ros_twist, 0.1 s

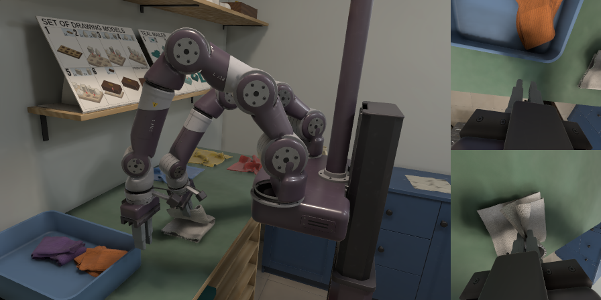R 395 24 929, 0 -45 -89, -1 -89 45, 8. L 366 314 989, 0 -5 -100, -1 -100 5, 16. Base. Camera -77 902 1463, 35 -89 -29, -92 -38 5

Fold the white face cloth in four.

right_twist: {linear: {x: -0.001, y: 0.051, z: -0.075}, angular: {x: -0.13, y: 0.02, z: -0.01}}
right_gripper: {position: 0.007}
left_twist: {linear: {x: 0.003, y: 0.009, z: 0.000}, angular: {x: 0.00, y: 0.00, z: 0.00}}
left_gripper: {position: 0.016}
cmd_vel: {linear: {x: 0.000, y: 0.000}, angular: {z: 0.00}}
